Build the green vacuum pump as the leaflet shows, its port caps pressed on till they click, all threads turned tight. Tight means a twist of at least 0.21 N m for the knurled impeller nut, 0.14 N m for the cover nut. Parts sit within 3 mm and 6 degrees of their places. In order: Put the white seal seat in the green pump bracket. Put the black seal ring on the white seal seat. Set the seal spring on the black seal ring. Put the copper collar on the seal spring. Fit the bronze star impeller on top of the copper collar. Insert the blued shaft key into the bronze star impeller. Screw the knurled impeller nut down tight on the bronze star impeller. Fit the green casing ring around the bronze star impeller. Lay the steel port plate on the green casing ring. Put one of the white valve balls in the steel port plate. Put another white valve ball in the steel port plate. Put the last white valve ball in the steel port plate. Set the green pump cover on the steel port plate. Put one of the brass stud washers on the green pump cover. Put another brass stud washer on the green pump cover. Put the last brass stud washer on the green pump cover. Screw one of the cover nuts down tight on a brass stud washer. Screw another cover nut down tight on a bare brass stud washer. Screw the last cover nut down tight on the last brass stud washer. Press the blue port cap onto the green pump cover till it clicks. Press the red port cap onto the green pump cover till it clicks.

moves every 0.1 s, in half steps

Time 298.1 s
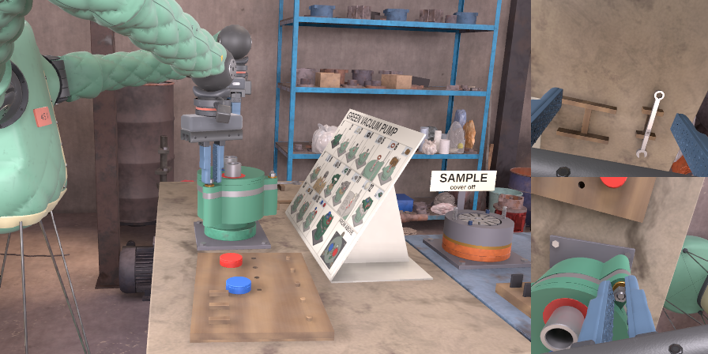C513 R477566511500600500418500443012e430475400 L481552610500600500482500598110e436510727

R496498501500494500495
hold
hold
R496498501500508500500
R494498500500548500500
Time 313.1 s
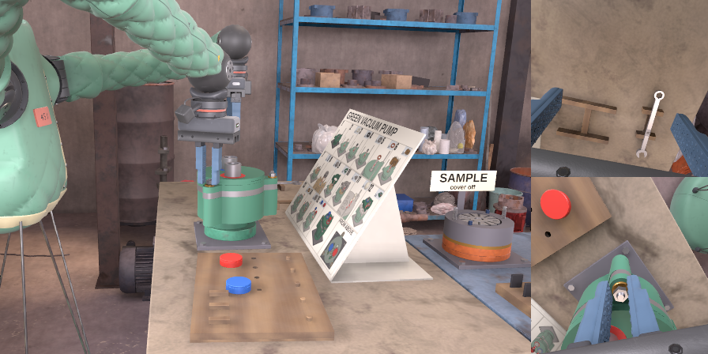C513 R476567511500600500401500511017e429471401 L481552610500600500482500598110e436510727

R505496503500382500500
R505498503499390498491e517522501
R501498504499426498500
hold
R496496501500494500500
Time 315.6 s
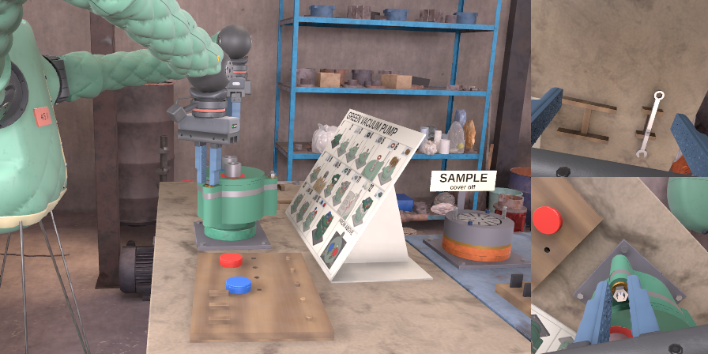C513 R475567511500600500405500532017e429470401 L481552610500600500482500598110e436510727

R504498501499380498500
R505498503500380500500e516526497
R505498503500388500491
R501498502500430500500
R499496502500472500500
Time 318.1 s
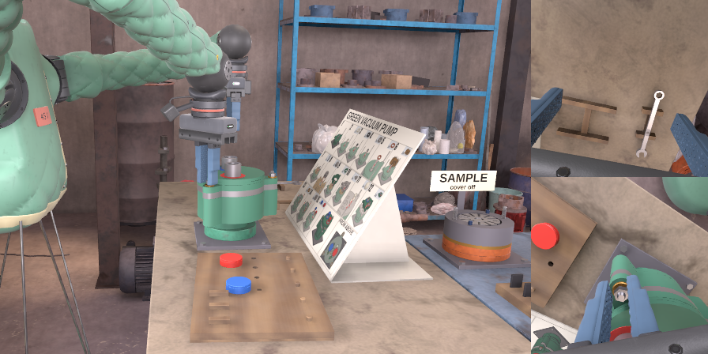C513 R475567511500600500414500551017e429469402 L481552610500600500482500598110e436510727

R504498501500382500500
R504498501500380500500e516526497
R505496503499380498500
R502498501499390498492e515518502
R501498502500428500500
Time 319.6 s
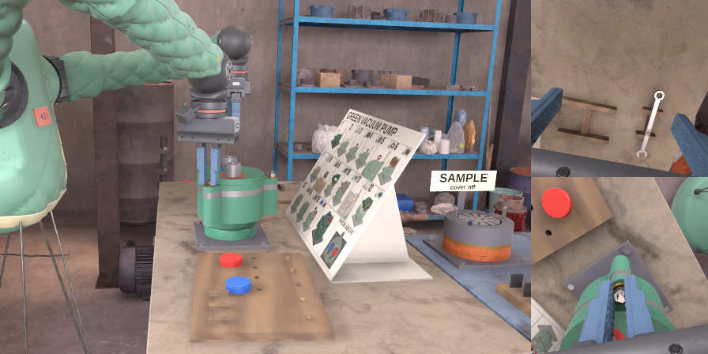C513 R476567511501600500404501530012e429471401 L481552610500600500482500598110e436510727

R491496505500620500500e508472521
R491496507500620500500e509468524
R494496508500618500500e510466526
R496496507500610500510e510468526
R497496505500570500505
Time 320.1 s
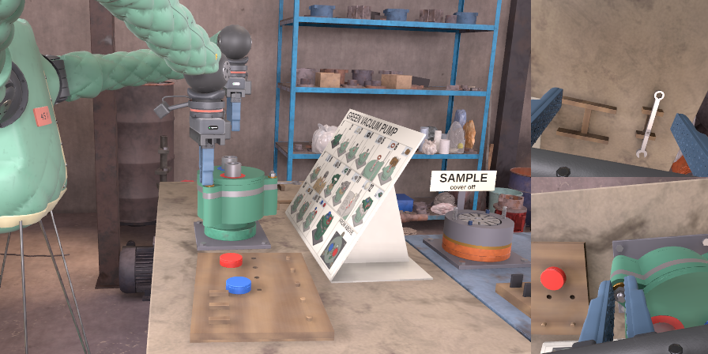C513 R474567513500600500477501597012e429463405 L481552610500600500482500598110e436510727

R497496503500530500500
hold
R498498501500492500500
R499498498500452500500
R499498496500410500500
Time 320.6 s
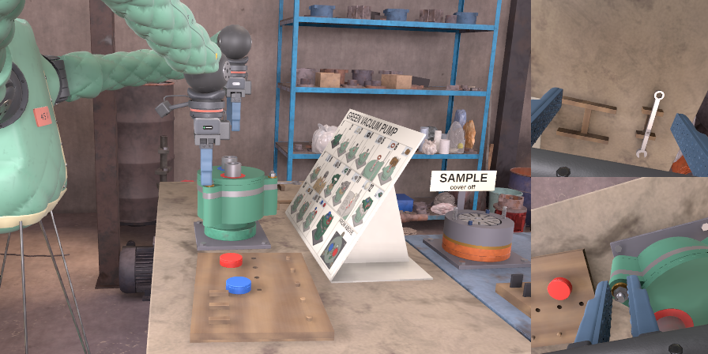C513 R474567513500600500478500598017e429463406 L481552610500600500482500598110e436510727

R500496494500386500500e510538485
R503496495500382500500
R505498496500382500500
R504498499500380500500e515530496
R504496501500382500500
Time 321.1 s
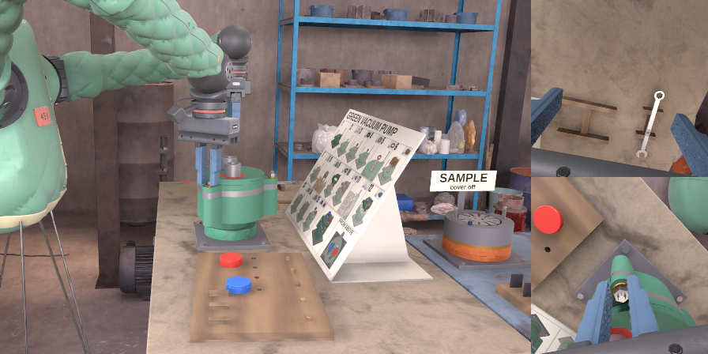C513 R476567511500600500405500531017e429471401 L481552610500600500482500598110e436510727

R504498501500382500500
R505496503499382498500e516522499
R503498503499390498492
R501498502500428500500
R499498502500472500500
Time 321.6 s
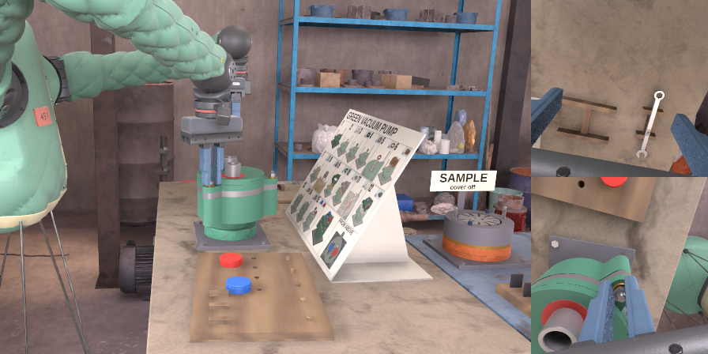C513 R477567512500600500418500443012e431476399 L481552610500600500482500598110e436510727

R498498501500494500495
hold
hold
R496498501500510500500
R494498500500548500500e507494509
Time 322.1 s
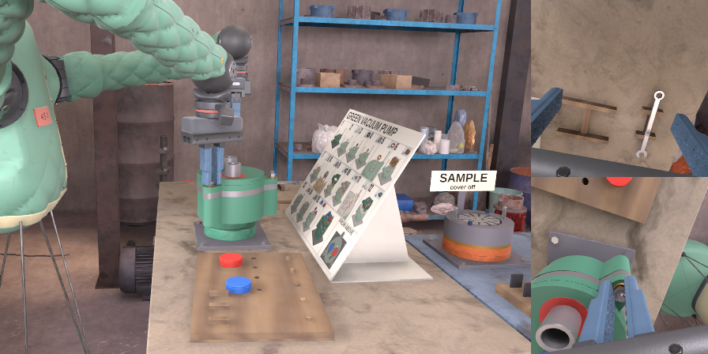C513 R477567512500600500418500443012e431476399 L481552610500600500482500598110e436510727

R491498498500590500500
R490498501500614500500e503482512
R490498501498618501500e508482514
R490498503498618501500
R491498505500618500500
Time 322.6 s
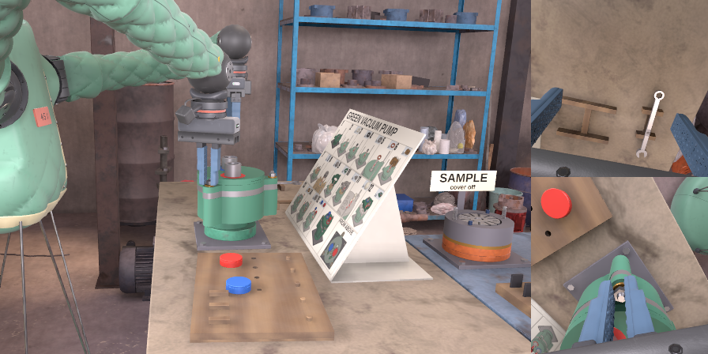C513 R476567511500600500405500530012e430471401 L481552610500600500482500598110e436510727

R491498505500618500500e506470521
R491498507500620500500e509472523
R494498508500618500500e511470524
R494498508500612500510e512468528
R495498506500572500505e510480520
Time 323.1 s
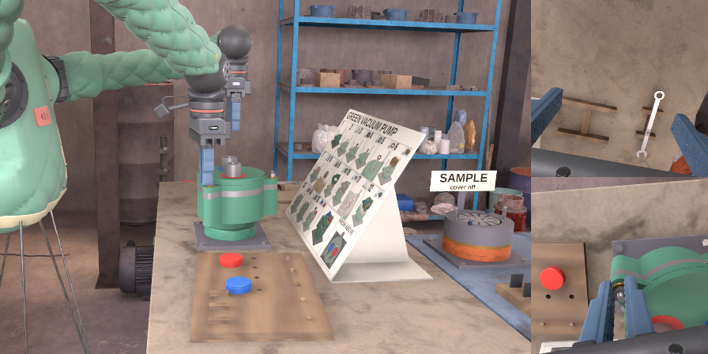C513 R474567513500600500476500597012e429463405 L481552610500600500482500598110e436510727

R497498503
hold
R499498504500492500500
R500496500500454500500
R499496496500410500500
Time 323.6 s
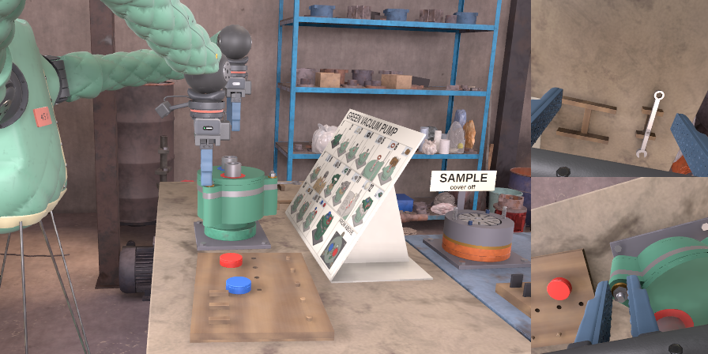C513 R474567513500600500478500598017e429463405 L481552610500600500482500598110e436510727

R500496494500386500500e511536487
R503498495500382500500
R503498495500380500500e514534490
R503498497500382500500
R504496501499380498500e513524496
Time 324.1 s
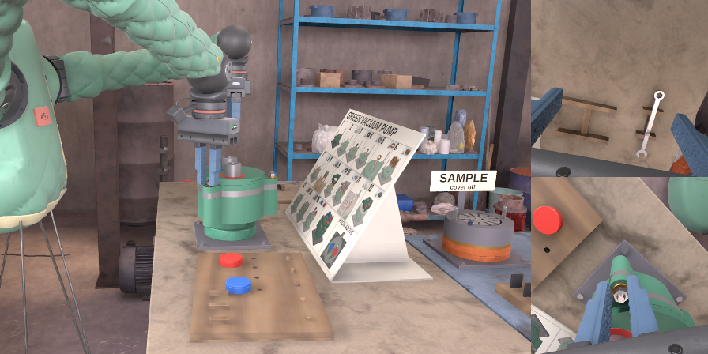C513 R475567511500600500405500532017e429471401 L481552610500600500482500598110e436510727

R504498501499382498500
R505496503500380500500e516524499
R503496503500388500483
R501498504500428500500
hold
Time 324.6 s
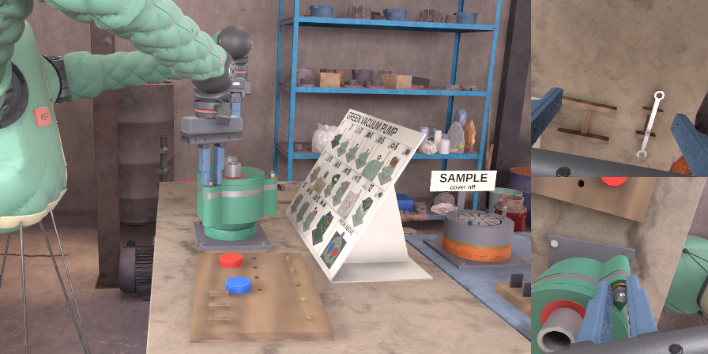C513 R477567512500600501418500443012e431476399 L481552610500600500482500598110e436510727

hold
R496498501499508498500
R494498500500546500500e506494507
R491498498500588500500e505490509
R490498501500614500500e505484511
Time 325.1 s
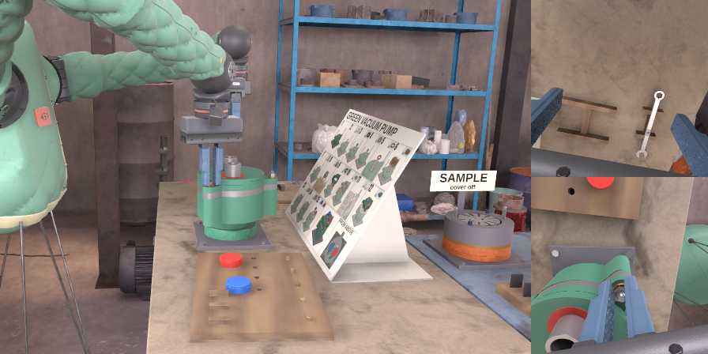C513 R477567511500600500405500468012e430475400 L481552610500600500482500598110e436510727

R490498501500618500500e506480515
R490498503500620500500e507476517
R491498505500618500500e507474519
R491498505500618500500e509472523
R491498507501618502500e509470524
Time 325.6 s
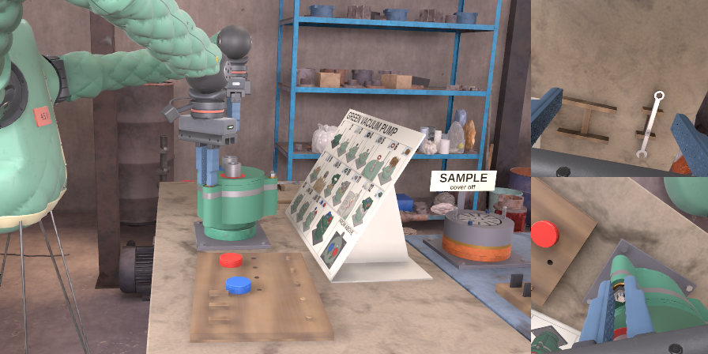C513 R475567512501600500425500566012e429469402 L481552610500600500482500598110e436510727

R493498506501602502500e509472524
R495498506500582500500e510478520
R495498506500566500500
R497498505500558500500
R497498503500542500500
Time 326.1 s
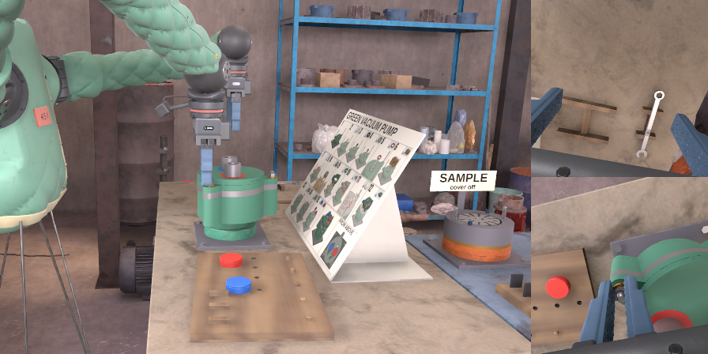C513 R474567513500600500487500599012e429462406 L481552610500600500482500598110e436510727

R497498503500522500500
hold
hold
R498498501500498500510
R498498501500498500505
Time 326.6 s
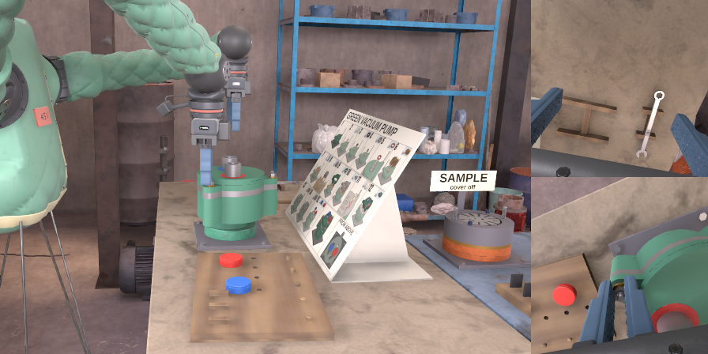C513 R474567513500600500497500600012e429461406 L481552610500600500482500598110e436510727

hold
R498498507500500500500
hold
R498496501500470500500e510516497
R499496498500426500500
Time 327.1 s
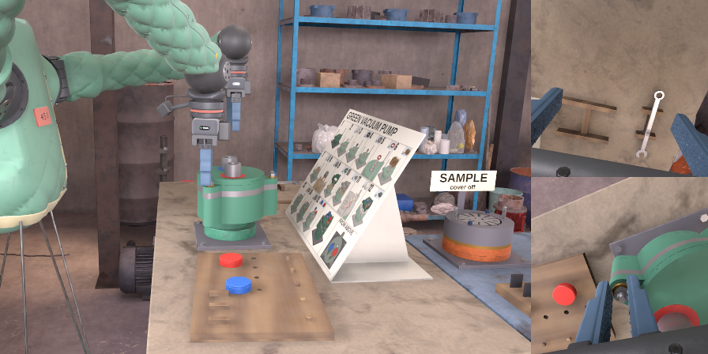C513 R474567513500600499491501600016e429462406 L481552610500600500482500598110e436510727

R499498496500392500500
R501498496500382500500e513536486
R503498495500382500500
R505496496500382500500
R504496499500382500500e512528492
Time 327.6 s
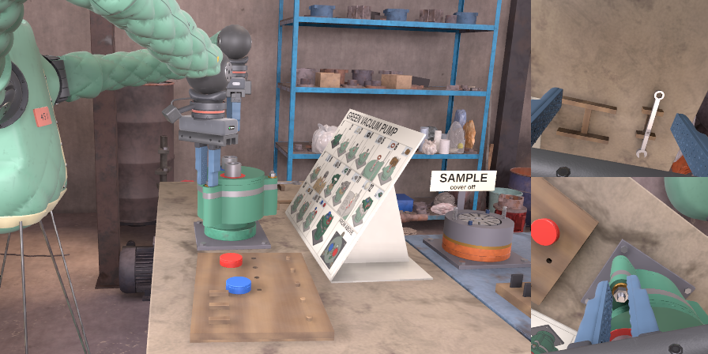C513 R475567511500600500411500546017e430470402 L481552610500600500482500598110e436510727

R504496499500382500500
R504498501500382500500e515526496
R505498503500382500483
R501498504500410500500
R501496502499458498500
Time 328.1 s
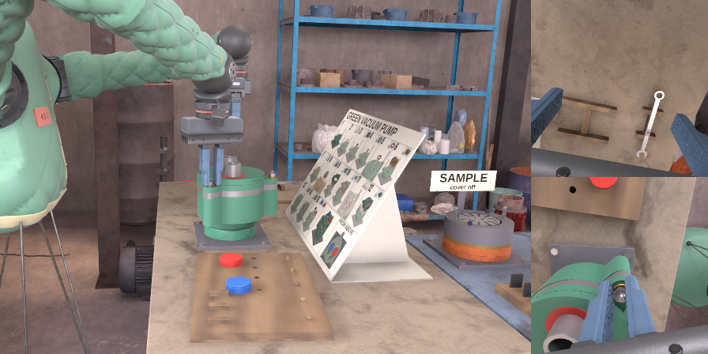C513 R477567511500600500413500452012e431475400 L481552610500600500482500598110e436510727

R497496503499488498500
hold
R496496501500512500500
R494496502500532500500e507502504
R494496500500546500500
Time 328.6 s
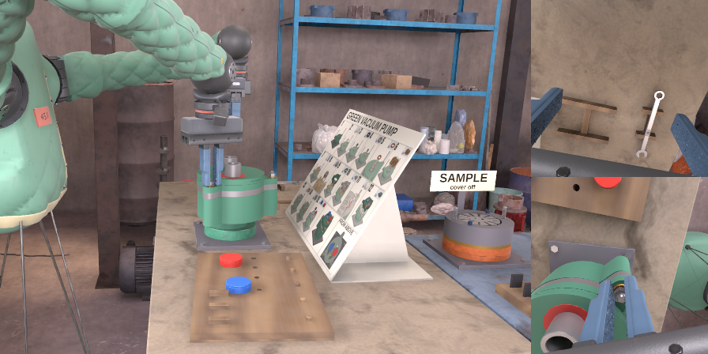C513 R477567511500600500411500455012e431475400 L481552610500600500482500598110e436510727

R494496500500550500500
R494496502500550500500
R494496502500548500500
R494496502500550500500e509494508
R494496502500550500500
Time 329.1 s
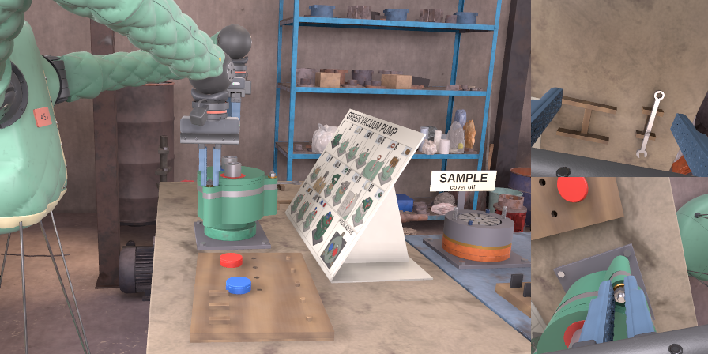C513 R476567511500600500400500497012e430473400 L481552610500600500482500598110e436510727

R494496502500550500500
R494496502500550500500
R494496502500548500500
R495496504500548500500e509492510
R498498501500500500500
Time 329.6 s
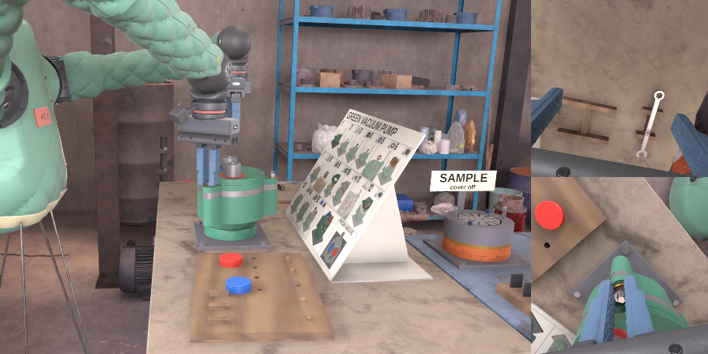C513 R475567511500600500408500539012e429471401 L481552610500600500482500598110e436510727

hold
hold
hold
hold
R498498501500502500500
R496498501500512500500
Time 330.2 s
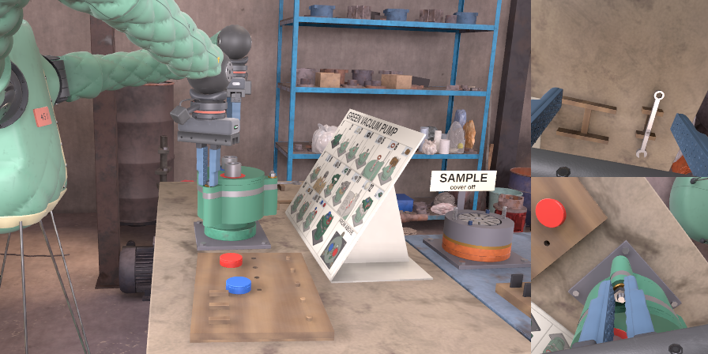C513 R475567511500600500406500533012e429471401 L481552610500600500482500598110e436510727

R496498501500524500500
R496498501500520500500
hold
hold
R498498501500502500510
R498498501500502500504
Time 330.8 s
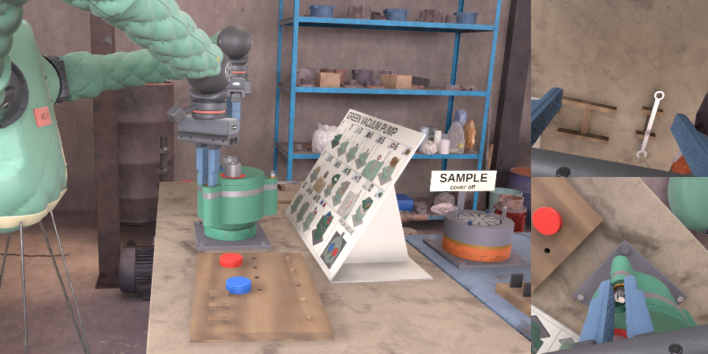C513 R475567511500600500409500542012e429470401 L481552610500600500482500598110e436510727

hold
hold
hold
hold
R499492502
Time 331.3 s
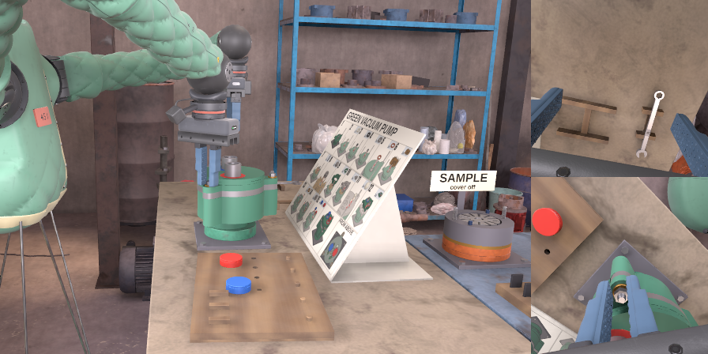C513 R475567511500600500410500543016e429470401 L481552610500600500482500598110e436510727

R497466503
R498438501
R500422492
R503428480500500500540
R512452461e472518475
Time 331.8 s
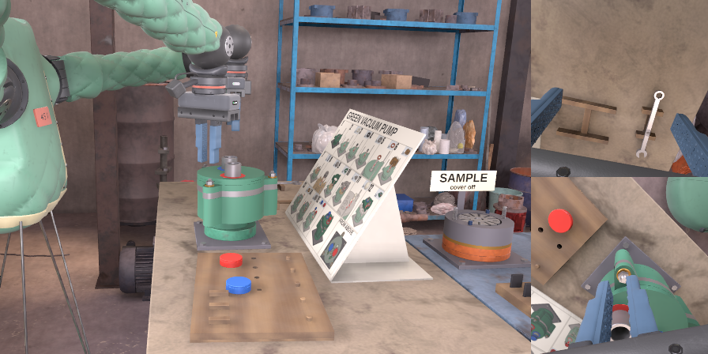C513 R476554509500600500410500543016e423468399 L481552610500600500482500598110e436510727

R520482440500498500500e471540465
R525516420e468560455
R528538411498498499500e470570454
R528554409498498501500
R527562413
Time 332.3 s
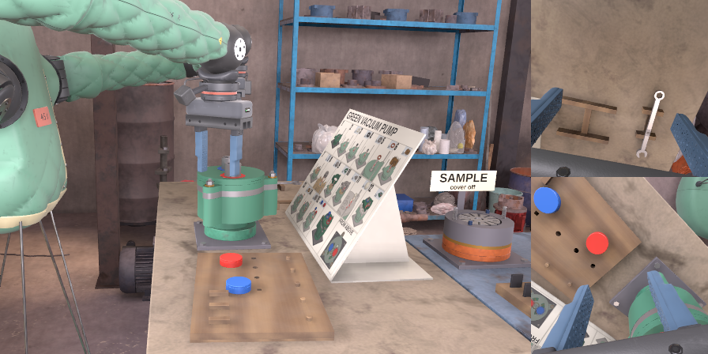C513 R483559490500600500409500542056e412484386 L481552610500600500482500598110e436510727

R526564418499498498500
R525566420
R524570418498498499500
R524570418498498501500
R523568421e480554483
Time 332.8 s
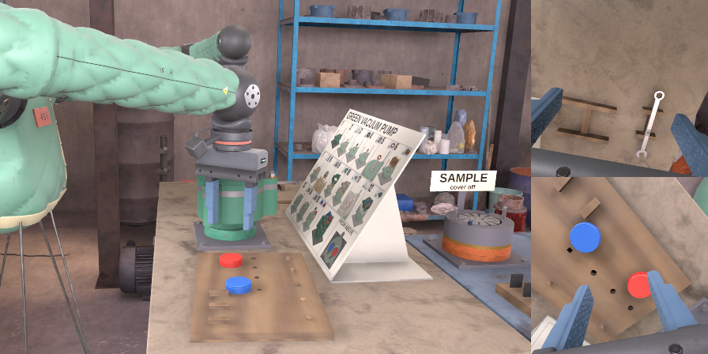C513 R490577468500600500408500540056e403501378 L481552610500600500482500598110e436510727

R521564429499498498500e487544489
R515554450e494526493
R507540473e509506504
R502522491e511496503
Re514490506
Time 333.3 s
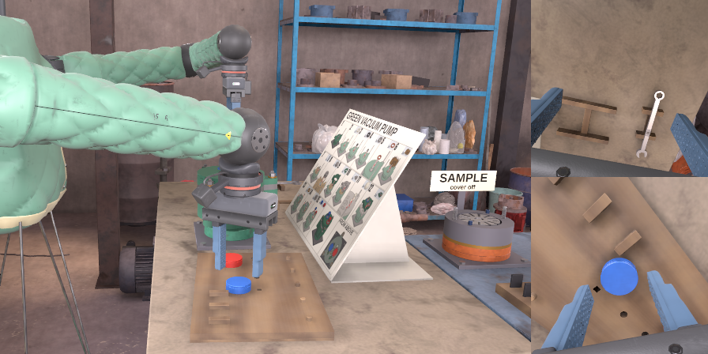C513 R494590457500600500408500539056e400510376 L481552610500600500482500598110e436511727

hold
hold
R498510501
R498524501
R498530501
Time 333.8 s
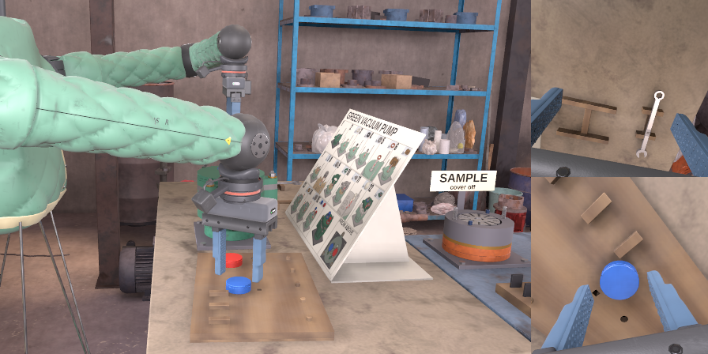C513 R494593457500600500408500539056e400510376 L481552610500600500482500598110e436511727

R498524501
R496514501
R496504501500500500474
hold
hold
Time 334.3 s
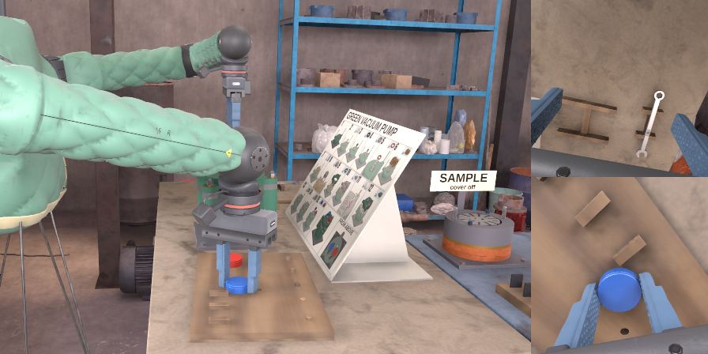C513 R494597457500600500408500539040e401510376 L481552610500600500482500598110e436511727

hold
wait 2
R498490501
R499462502
R498432507e506486505
R495408524e510472507
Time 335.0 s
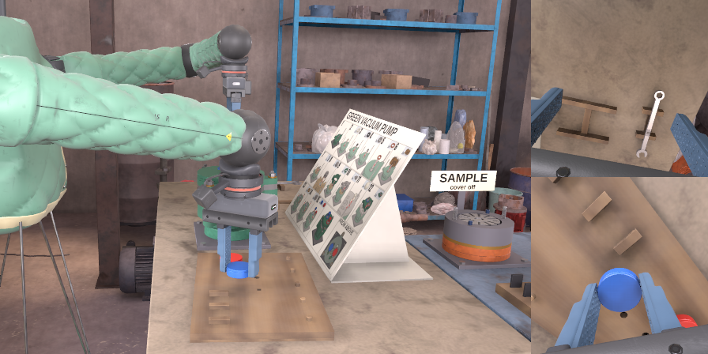C513 R494588458500600500408500539040e400509376 L481552610500600500482500598110e436510727

R492404544498502501500e527452515
R489410572498504501500
R488424589501504502500
R487430599501504502500
R488430601502504499500
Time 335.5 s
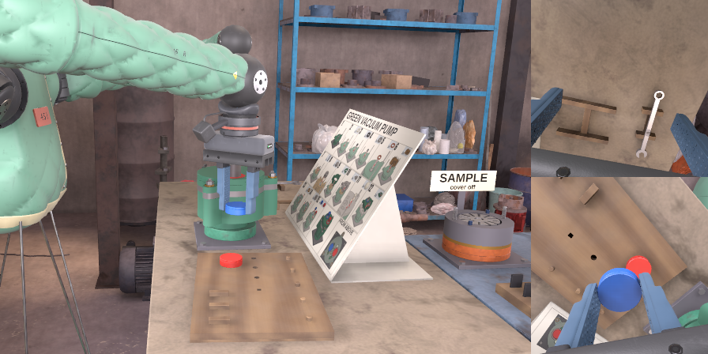C513 R491568477500600499409500542040e409493382 L481552610500600500482500598110e436510727

R485432600502504499500e562414555
R486432602502504499500e563418559
R486438604500504500500e565416567
R487446606500504500500e567418572
R487458612500504500500
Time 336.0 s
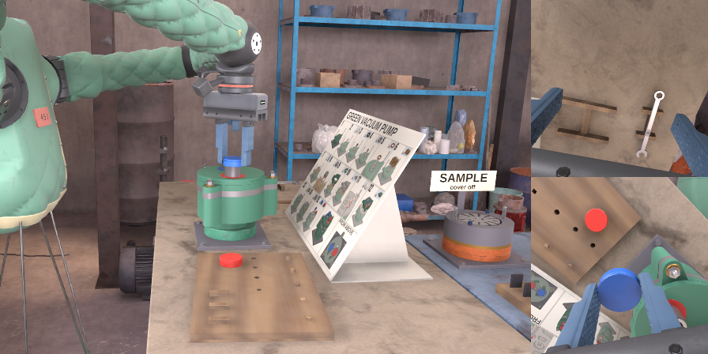C513 R488553504500600499411501545040e423471397 L481552610500600500482500598110e436510727

R486470617502504499500
R484484619502504499500
R484490617502504499500e576446599
R487494612502506499500e574456597
R488500601e568466593
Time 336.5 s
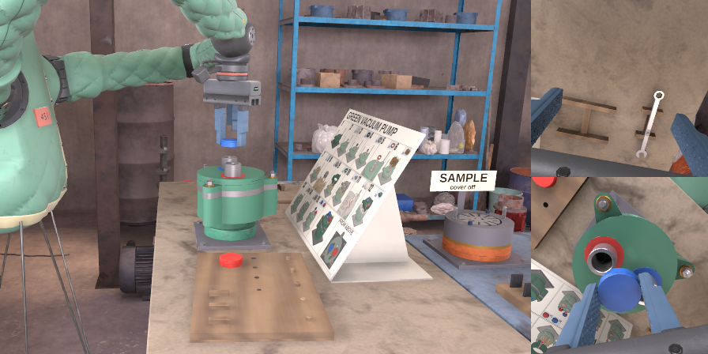C513 R485550533500600499413501549040e439454420 L481552610500600500482500598110e436510727

R490508574e554480572
R492516546501502502500
R495512518
hold
hold
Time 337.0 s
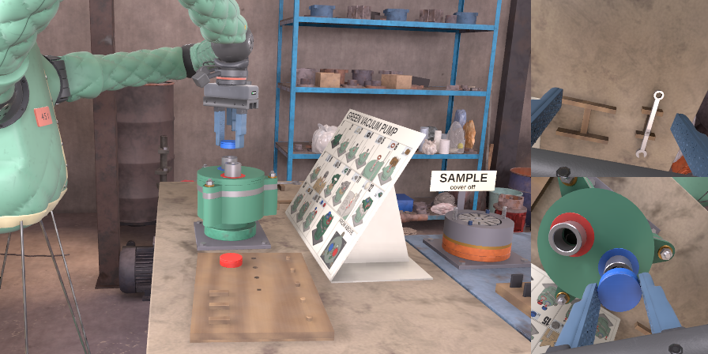C513 R484553541499600499413500550040e446450431 L481552610500600500482500598110e436510727

hold
hold
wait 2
R499498498
hold
hold
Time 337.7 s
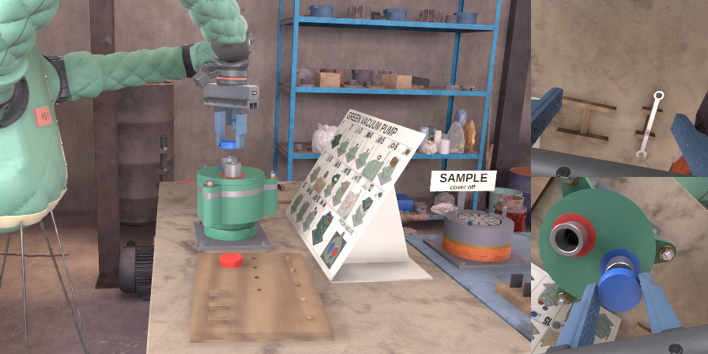C513 R484553541499600500413500550040e446450430 L481552610500600500482500598110e436510727

hold
R498508499
R496518499501500498500
R496524499
R496520499
R498518499
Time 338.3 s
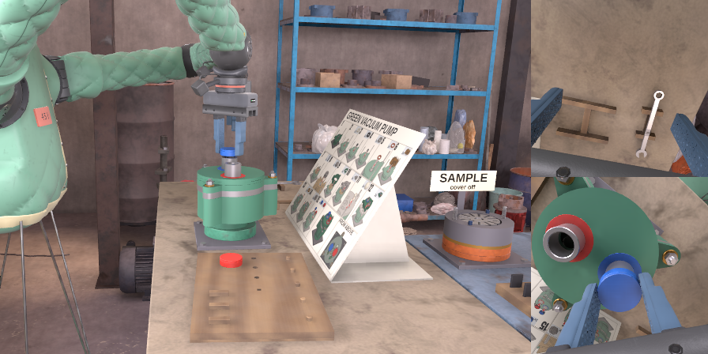C513 R484558541500600500413500550040e447451431 L481552610500600500482500598110e436510727

R498516499
R498516499
R498516499
R498516499
R498522499
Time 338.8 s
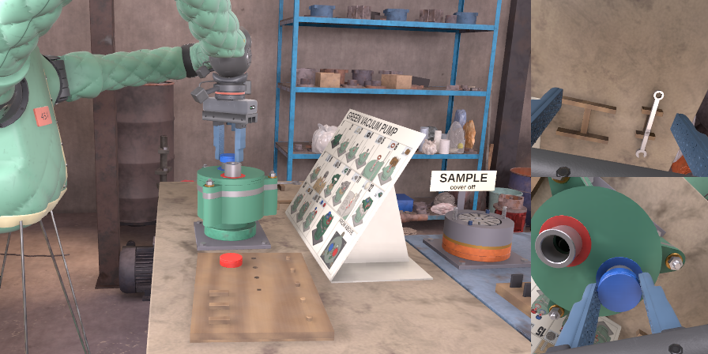C513 R484561541501600500413501550040e449452432 L481552610500600500482500598110e436510727

R498522499
hold
hold
R498514499
R498506499
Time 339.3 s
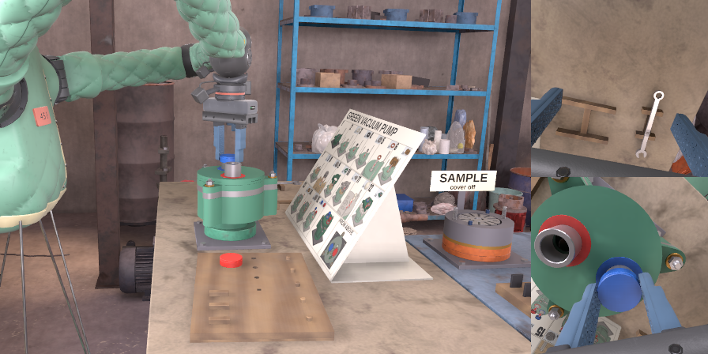C513 R484561541500600500413500550040e449452432 L481552610500600500482500598110e436510727

R498500499
R498494499
hold
R498492499
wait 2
R498498499
hold
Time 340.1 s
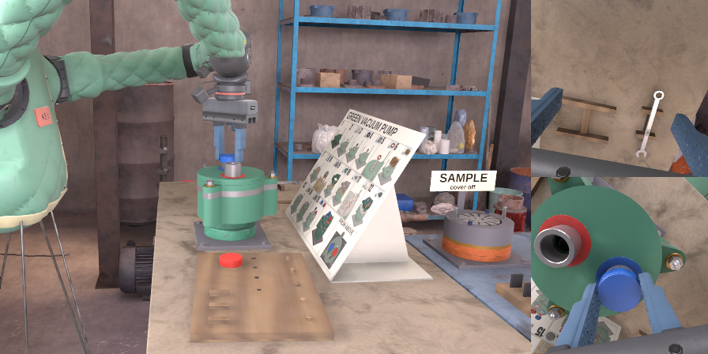C513 R484561541501600500413500550040e449452432 L481552610500600500482500598110e436510727

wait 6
R498498499500500500512
hold
hold
hold
hold
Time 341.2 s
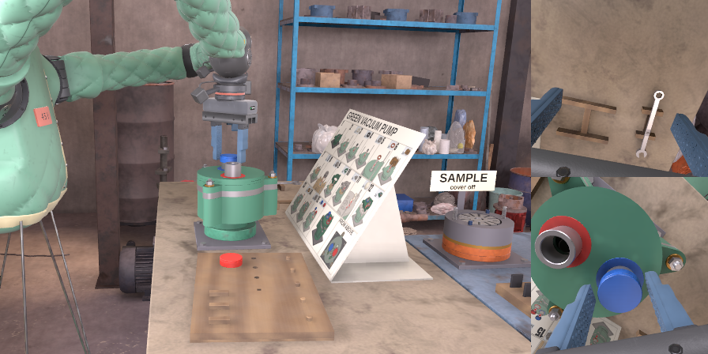C513 R484561541500600500413500550052e449452432 L481552610500600500482500598110e436510727

hold
R498490501
R498464499
R498440492
R500436477
R500452456500502500504
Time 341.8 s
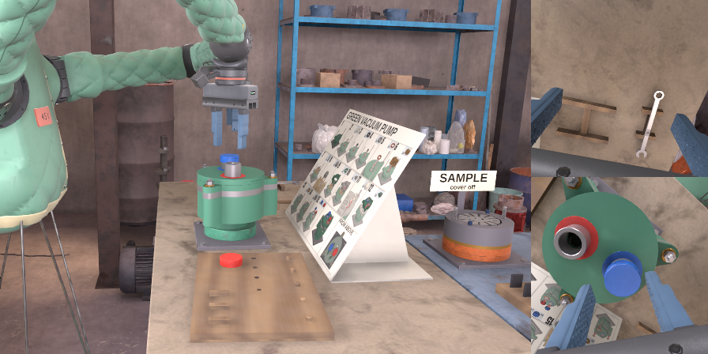C513 R484552539501600500413500550052e443449428 L481552610500600500482500598110e436510727

R503476430
R507494409500502500500e460544426
R507504394500504500500e456558419
R506508392e452560420
R507510394498504501500e451560425
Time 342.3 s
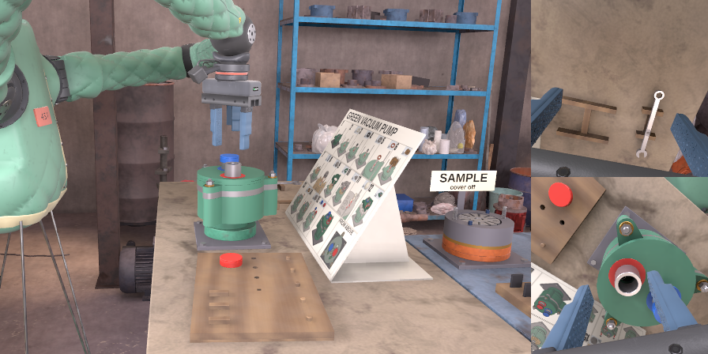C513 R486550517500600501415500552056e430460408 L481552610500600500482500598110e436510727

R507514396
R507522400
R506532413499502498500
R504554428
R503572445498502501500e495554474
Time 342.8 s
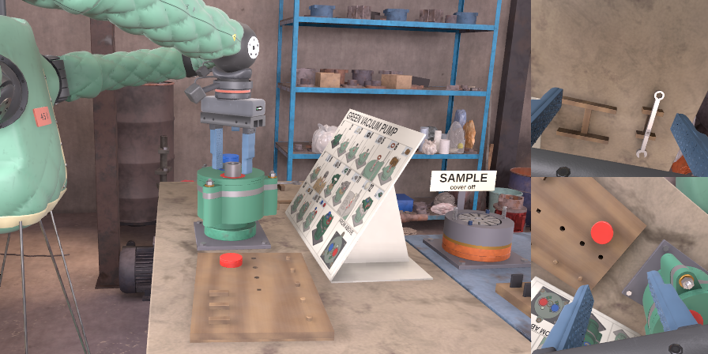C513 R488558493501600501416500554056e416477391 L481552610500600500482500598110e436510727

R501592460
R502598472
R500598479
R499592482
R497572488e526524505
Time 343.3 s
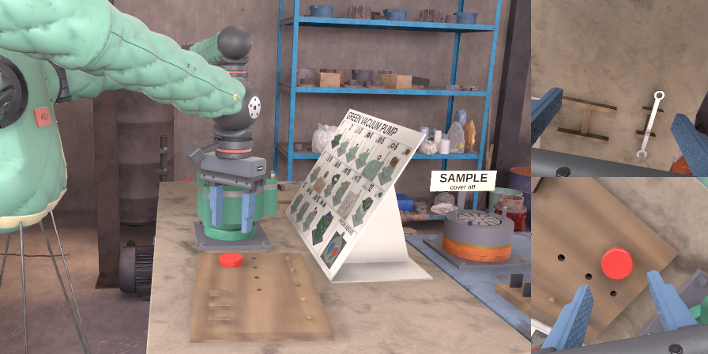C513 R489583485500600500416500554056e418487388 L481552610500600500482500598110e436510727

R496550495
R498524499
hold
hold
hold
